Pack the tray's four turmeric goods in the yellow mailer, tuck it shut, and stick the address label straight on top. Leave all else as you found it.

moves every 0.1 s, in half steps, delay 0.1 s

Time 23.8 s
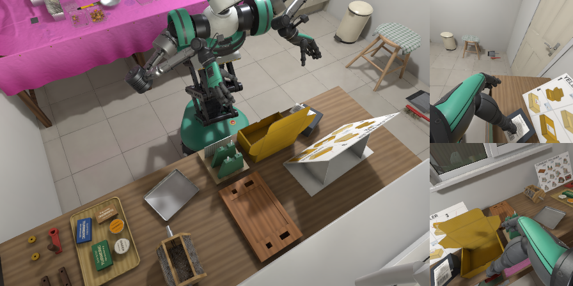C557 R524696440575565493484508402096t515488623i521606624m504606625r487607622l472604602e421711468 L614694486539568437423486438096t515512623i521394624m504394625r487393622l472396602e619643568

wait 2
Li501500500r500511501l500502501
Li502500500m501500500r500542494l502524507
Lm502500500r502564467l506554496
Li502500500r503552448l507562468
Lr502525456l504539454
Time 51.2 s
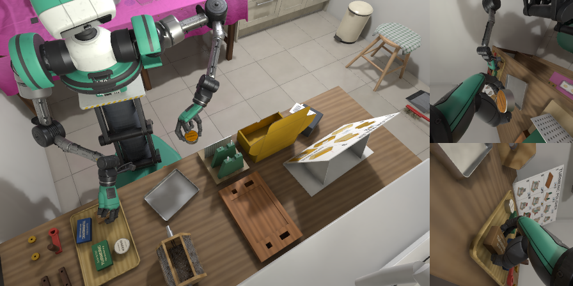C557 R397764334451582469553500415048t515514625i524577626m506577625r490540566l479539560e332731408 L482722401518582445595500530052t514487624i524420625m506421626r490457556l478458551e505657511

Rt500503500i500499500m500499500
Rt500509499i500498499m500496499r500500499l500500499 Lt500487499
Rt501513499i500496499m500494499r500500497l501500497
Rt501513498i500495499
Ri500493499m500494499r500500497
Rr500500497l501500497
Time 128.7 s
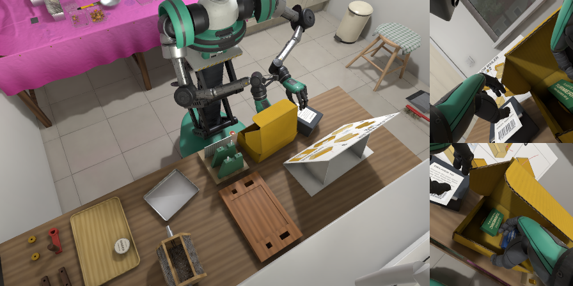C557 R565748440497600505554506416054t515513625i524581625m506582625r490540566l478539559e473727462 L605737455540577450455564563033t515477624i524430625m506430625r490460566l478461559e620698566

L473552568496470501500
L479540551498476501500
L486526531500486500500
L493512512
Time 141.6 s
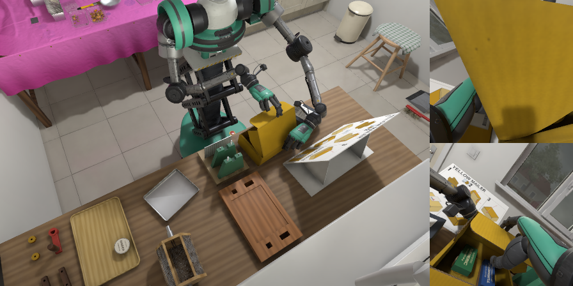C557 R568723434535582454548443433073t515510625i524598624m506598622r490540566l479539560e462733472 L589755407471591471566541563000t516453622i524450626m506455623r490458559l479459554e607701512

R506554486517500516500t500505500i500489502m500493503r500500498l500500499 Lt504470482i495520490m498512492
Rl500501498 Lr500499498l500499499
Rr500501498
Rt500506499i499491500m501497506r500501498l500500498 Li494519490l500499499
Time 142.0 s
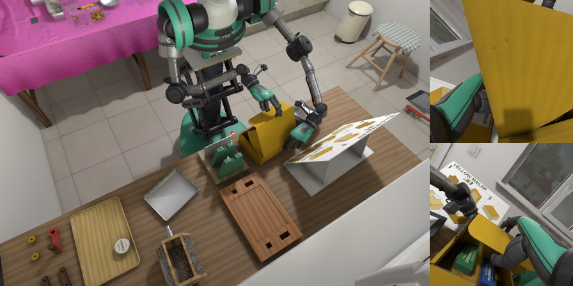C557 R568724435533583455548444432062t515514625i524593625m506590619r490540565l479539559e462732471 L590755408471591472566541563000t516451621i524449626m506455622r490457557l478459552e607701512

Rt501508499m500493501
Rt501509499m500493500r500500498l500500499
Rt501510500i500492501m500493500
R500504500505500503500t500510499i500490500m500491499l500501499
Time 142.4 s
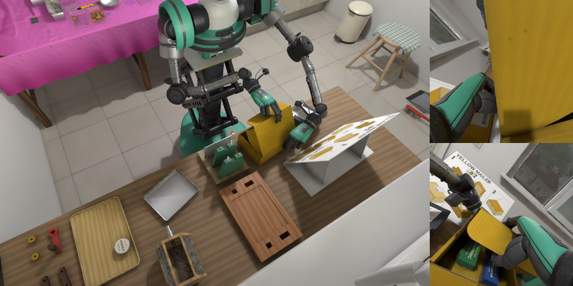C557 R569730433529587459551450430062t515515624i524591625m506592625r490541563l479539557e462732470 L590755408470591472567541562000t516450621i525451625m506455622r490457556l478458551e608701513

Rt500507500i500492501m500493500l500500499
Rt500503500i500497500m500498500l500499500 Lt503475485i495515493m498510494r500499499l500500499
Rt500499500i500501500m500501500r500500501l500499501 Lt501483490i496511495m499506496r500499498l500499498
Rt500499500i500501500m500501500l500500501 Lt499491495i498508497m499502499
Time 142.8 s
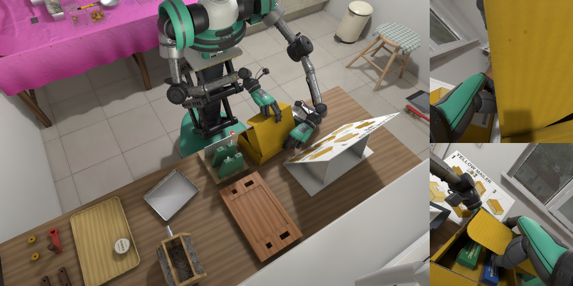C557 R569730433528587460551451429062t515515624i524592625m506592625r490541562l478540556e463732470 L589755408470591472567541562000t516450621i524449625m506455622r490457556l478458551e608701513

Rt500498500i499502500m500502500 Lt498499498i501507498m498498501r499499498l500499498
Rt500498500i500502500m500502500 Lt496506501i499501500m498496503l500500499
Rt500492500i500505500m500505500 Lr500501502l501501502
Rt500485500i500507500m500508500r500500502l501500501 Lt497505501i500501500m500496503r500502504l501502504
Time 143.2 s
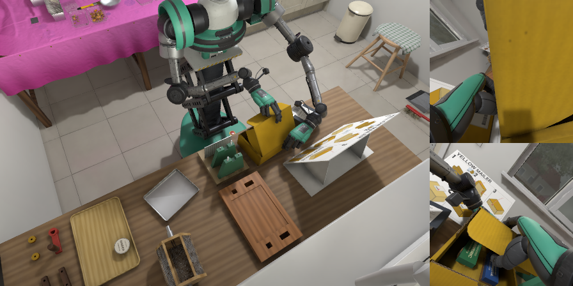C557 R569730433528588461551452429067t515512624i524595625m506595625r490541563l478539557e463732470 L589755408470591472566541562000t516452621i526448626m505455623r490456554l477457548e608701513

Ri500504500m500506500r500500503l501500502 Lt498504500m500496502r500502505l501502505
Ri500499500m500501500
R499500498t500497500i500496500m500497500r499500503 Lr500501502l501501502
R498494501510500506500m500496500l500500501
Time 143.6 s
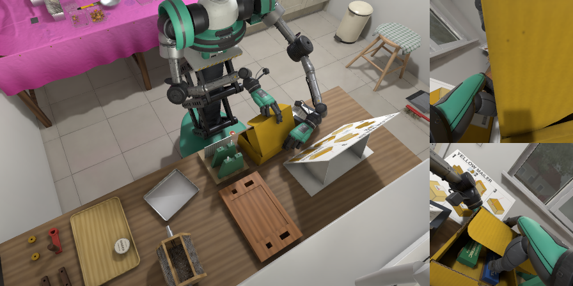C557 R569730433528588461552452429087t515498624i524600625m506601625r490540565l479539559e463732470 L589755408470591472566541562000t516454620i526449626m505455623r490458559l478459553e608701513

R495486504520498511500i500498500m500496500r499500502e522488475 Lm499495503r500500501l501500501
R495482505523498514500e526480458 Lt498503501
R494484508521500517500e527476455
R494484510523500516500i500498501r501500499e530474459 Lt498503501
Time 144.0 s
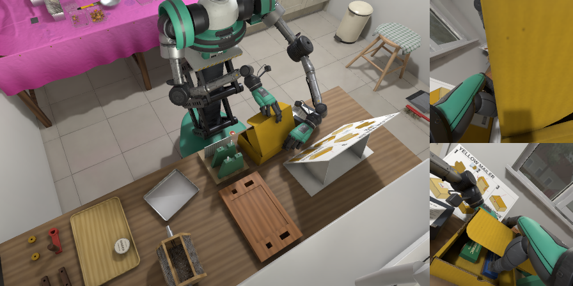C557 R568728434521593471555464425085t515497624i524597625m506597625r489540567l479539560e467730466 L590755408470591472567541562000t516454620i526449626m504454624r490459560l479460554e608701513

R496482509523500516500i500499501m500499501e531472460 Li500499500
R496484507523500516500e531470460 Li500499500
R497486505521500515500t500504500i500497500m500496500e525470464
R498492501515500510500t500509500i500501500m499500500e517476472
